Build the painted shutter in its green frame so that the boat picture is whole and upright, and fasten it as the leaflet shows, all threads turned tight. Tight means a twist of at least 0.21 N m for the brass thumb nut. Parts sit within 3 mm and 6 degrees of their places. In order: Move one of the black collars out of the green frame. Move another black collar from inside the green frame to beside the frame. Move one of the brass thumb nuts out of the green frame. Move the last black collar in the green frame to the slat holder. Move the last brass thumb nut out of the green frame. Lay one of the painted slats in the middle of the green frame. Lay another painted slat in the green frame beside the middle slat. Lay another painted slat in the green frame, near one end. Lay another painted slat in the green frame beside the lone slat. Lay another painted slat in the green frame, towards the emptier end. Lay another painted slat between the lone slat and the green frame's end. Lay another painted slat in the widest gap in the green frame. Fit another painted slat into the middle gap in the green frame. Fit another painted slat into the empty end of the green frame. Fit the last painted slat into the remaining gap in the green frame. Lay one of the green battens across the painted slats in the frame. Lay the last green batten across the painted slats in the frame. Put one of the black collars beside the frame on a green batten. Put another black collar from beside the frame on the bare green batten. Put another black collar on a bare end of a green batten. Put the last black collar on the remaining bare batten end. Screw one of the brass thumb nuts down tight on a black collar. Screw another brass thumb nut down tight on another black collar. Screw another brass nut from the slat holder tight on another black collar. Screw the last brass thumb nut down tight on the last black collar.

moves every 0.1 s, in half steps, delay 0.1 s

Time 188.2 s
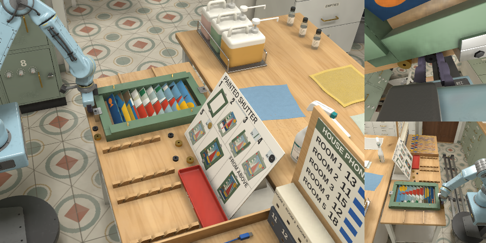C543 R407779577500600500525500403021e360661576

R532426535
R551438554
R564462569
R569484576
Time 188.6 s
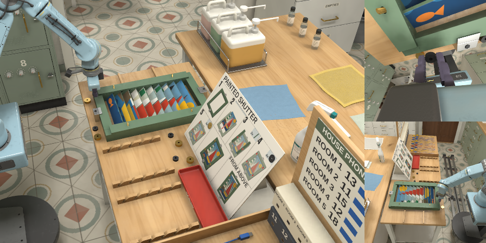C543 R418766588500600500525500403021e357661578

R569496576
R556500560
R537502539
R517500519500502500500
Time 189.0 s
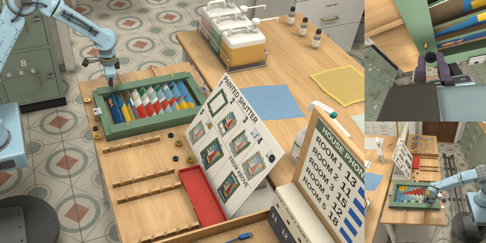C543 R430766601500600500525500403021e363669585

R507500507
hold
hold
hold
hold
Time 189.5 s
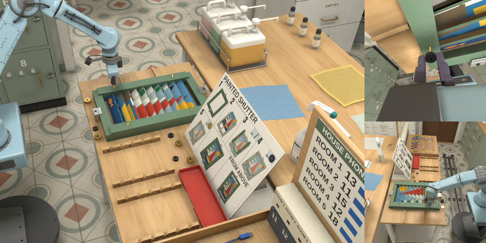C543 R430766602500600500524500403021e364670586

hold
R500508498
R500516498
R500516500500500502500
R500512500
R500508500
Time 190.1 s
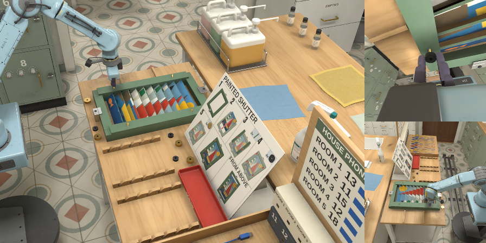C543 R430769602499600500524500403021e365671586

R500508500
R500510500
R500512500
R500512500
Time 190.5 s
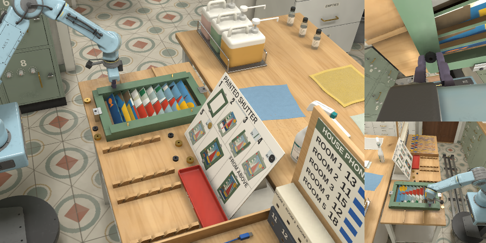C543 R431770602499600500524500403021e366672587

R500512500
Re499504508
R500502500
hold
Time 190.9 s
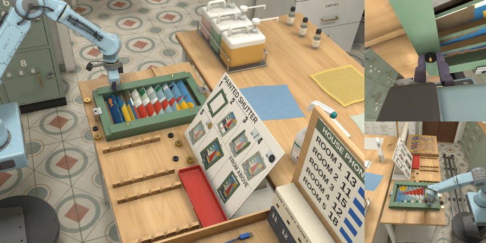C543 R431773602499600500524500403021e366673588

hold
R500500500500500500510
hold
hold
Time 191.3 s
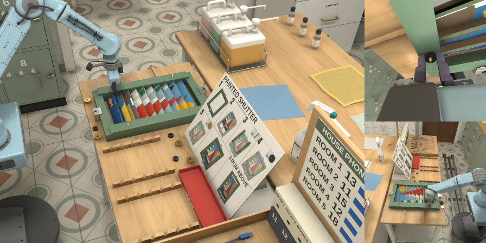C543 R430773602499600500524500403024e367673588

hold
R500496500
R498474502
R497456496
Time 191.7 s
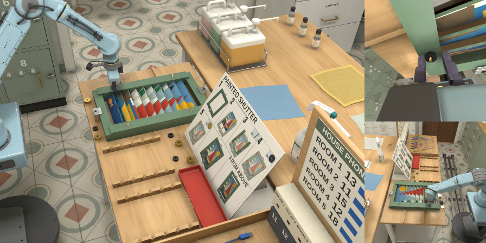C543 R430770602499600500524500403031e366672587

R487468458
R478490414
R474498393502498500500
R472500393
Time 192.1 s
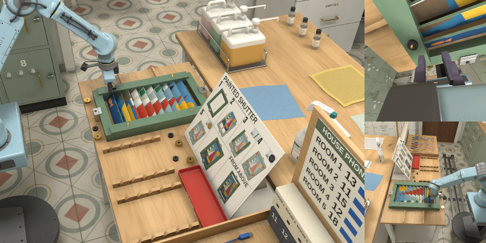C543 R427766589499600500524500403031e364666582

R472500391
R474500393498500498500
R475500395e494476452
R473504399e499482456
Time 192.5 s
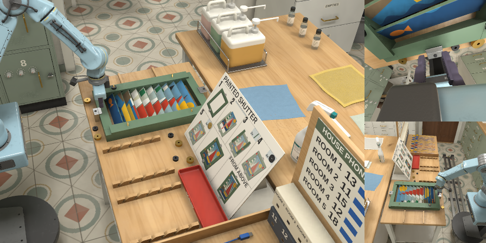C543 R420766563500600500525500403031e362657566

R479530420500498500500e519498467
R487554445
R494554475
R499538492
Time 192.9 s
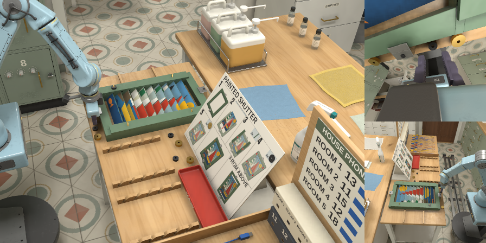C543 R417775550500600500526500403031e369659561

R500520500
R500506502
hold
hold
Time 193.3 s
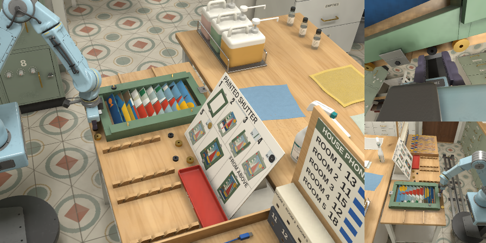C543 R417778550500600500526500403031e370660561

hold
R500520498
R500536498498502500500
R499530496
R500512498500500500500
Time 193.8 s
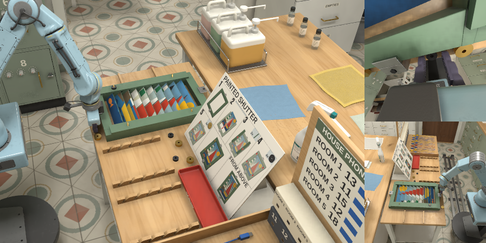C543 R417783550500600499525499403031e374663562

hold
R502502498
hold
R500500500
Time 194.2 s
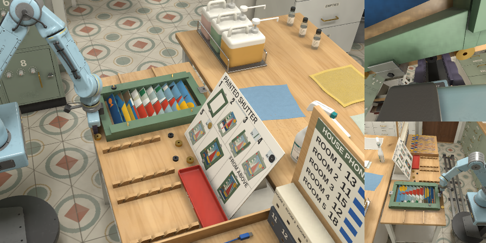C543 R417784549500600499525499403031e375663561

hold
hold
R500500500500500500469
hold
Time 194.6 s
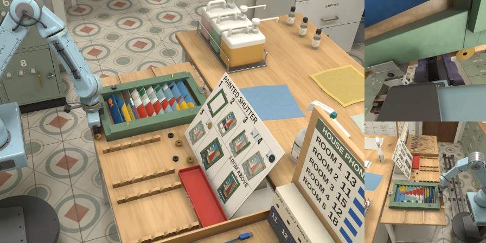C543 R417784549500600499525499403028e375663561

hold
hold
hold
hold
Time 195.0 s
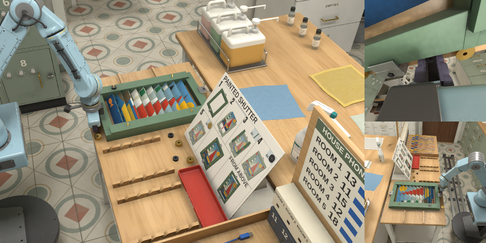C543 R417784549500600499525499403020e375663561

R500488500
R500466500
R514442498
R541426493
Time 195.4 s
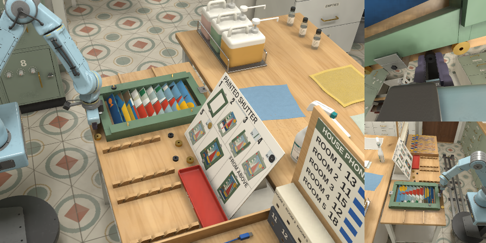C543 R418776549500600499525499403020e370660561

R569434491500502500500
R591456487
R601480485500502500500e551536504
R601494485e561546504
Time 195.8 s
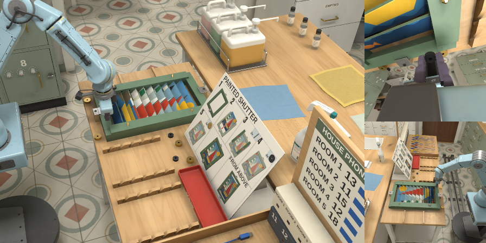C543 R437766546500600499524499403020e375663560

R585498488500502500500
R559500490
R532500495
R512500498
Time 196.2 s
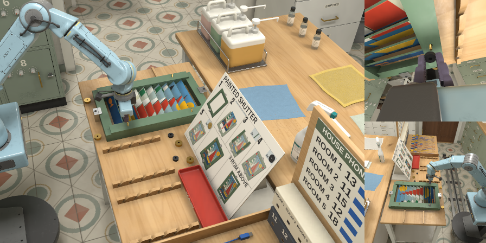C543 R450766544499600499523499403020e383669560

hold
hold
hold
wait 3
R500510500
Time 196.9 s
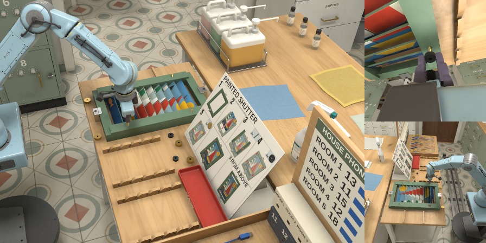C543 R450766544500600499523499403020e384670560

R500518498
R500516498
R500510498
R500508500
